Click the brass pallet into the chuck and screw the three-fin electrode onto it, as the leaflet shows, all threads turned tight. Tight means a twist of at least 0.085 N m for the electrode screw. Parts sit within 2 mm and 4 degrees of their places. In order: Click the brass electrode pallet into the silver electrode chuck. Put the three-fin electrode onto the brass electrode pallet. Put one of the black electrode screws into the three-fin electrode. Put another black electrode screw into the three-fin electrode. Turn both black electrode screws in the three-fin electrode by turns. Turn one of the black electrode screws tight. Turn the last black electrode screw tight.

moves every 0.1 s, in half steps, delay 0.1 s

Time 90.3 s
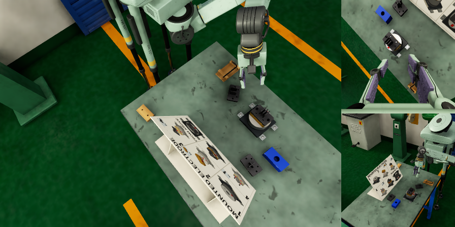C568 R551681348520595475404524513050e565659443

done
